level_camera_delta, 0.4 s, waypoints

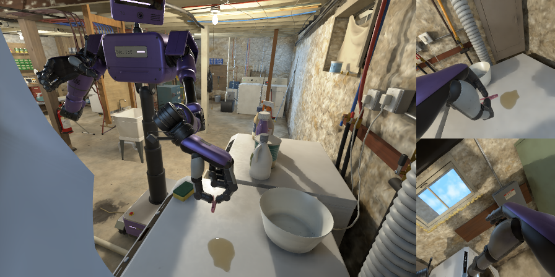R -671 78 959, 64 36 -68, -74 3 -68, 168, tips 26 -19 216, 37 182 218, 7 183 219, -22 184 213, -49 181 180. L 31 447 511, 9 96 -26, -98 13 15, 0, tips 30 -63 196, 31 -96 199, 11 -77 118, -17 -72 105, -38 -70 95. Camera 1585, 0 38 92, 100 -1 0

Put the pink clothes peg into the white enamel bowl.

R500500500t500500500i500500500r500500500l500500500 L598477488501503493501t501495498i501505498m500499496r500499497l500499497
